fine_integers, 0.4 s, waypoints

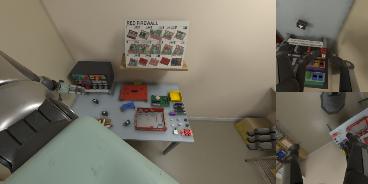R 384 -270 1329, 0 0 -100, 0 100 0, 126, tips 0 -75 145, 23 74 147, 0 74 147, -23 74 147. L 257 758 1056, 44 24 -87, -53 85 -4, 11, tips 0 20 145, 23 -91 138, 0 -9 147, -23 -90 138. Base. Camera 117 45 1656, 54 36 -76, 56 -83 0
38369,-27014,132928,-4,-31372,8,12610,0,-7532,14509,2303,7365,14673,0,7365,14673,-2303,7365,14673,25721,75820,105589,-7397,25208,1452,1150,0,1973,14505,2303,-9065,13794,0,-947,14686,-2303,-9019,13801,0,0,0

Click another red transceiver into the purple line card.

38377,-27014,132920,-3,-31377,3,12610,0,-7528,14510,2303,7360,14675,0,7360,14675,-2303,7360,14675,28926,78670,106370,-7387,25141,1468,0,0,1569,14348,2303,-9073,13786,0,-456,14481,-2303,-9028,13792,-13,-7,-1
